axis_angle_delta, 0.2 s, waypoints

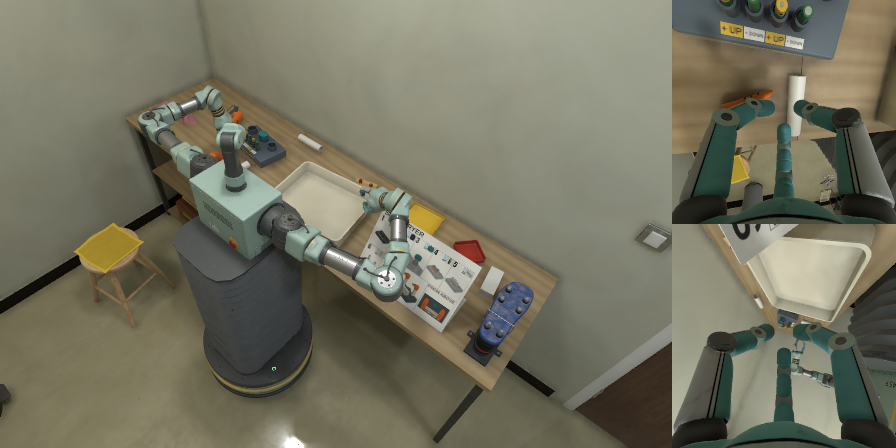R 399 -277 305, 31 70 -64, -90 42 3, 26, tips 0 -21 147, 18 10 147, -19 11 146. L 390 518 162, 18 -17 -97, 49 -84 23, 26, tips 0 21 147, 18 -10 147, -18 -10 147. Base. Camera -563 -874 1429, 52 40 -75, 65 -76 5

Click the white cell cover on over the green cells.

right position: 0.0 0.2 0.0; gripper: 2.6; thumb: 0.0 0.0 0.0; index: 0.0 0.0 0.0; middle: -0.1 0.0 0.0
left position: 0.1 0.2 -0.1; thumb: 0.0 0.0 0.0; index: 0.0 0.0 0.0; middle: 0.0 0.0 0.0
base: -0.4 -0.5 -1.0
